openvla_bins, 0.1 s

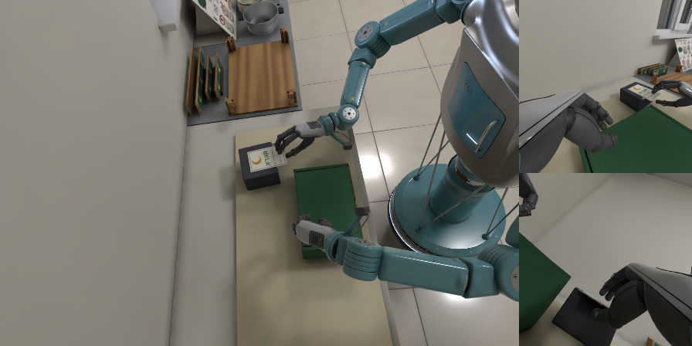R 79 -65 1089, -66 66 36, -67 -29 -69, 27, tips 15 27 124, 21 68 125, 4 69 125. L 139 121 893, 21 -15 97, 98 4 -21, 18, tips 15 -31 124, 21 -63 126, 4 -63 125. Base. Camera 1001, -16 -49 -85

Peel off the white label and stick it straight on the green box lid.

124 129 128 128 128 128 58 128 132 127 128 126 127 128 127 127 128 128 128 128 128 128 46 128 128 128 128 128 128 128 128 128 128 128 128
